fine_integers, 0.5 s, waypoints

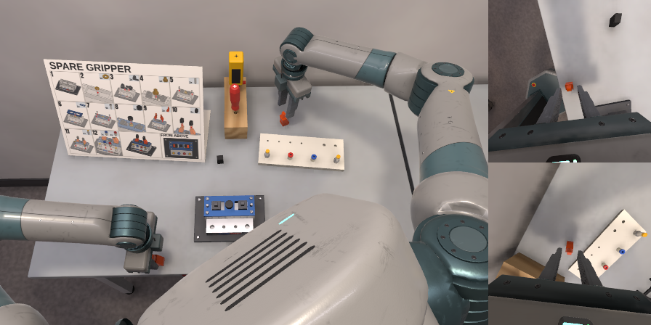R 662 -300 88, 0 0 -100, -99 -14 0, 40. L 350 177 68, 0 0 -100, 94 -35 0, 40. Base. Camera 72 36 1053, 42 -15 -90, -31 -95 1
66163,-30031,8803,-23692,20621,67,3971,34960,17715,6821,-25793,-17927,4,3967,0,0,0

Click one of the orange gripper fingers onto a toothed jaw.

66170,-30024,8802,-23688,20617,78,3971,34961,17710,2627,-25818,-17928,-6,3967,-7,-1,-2
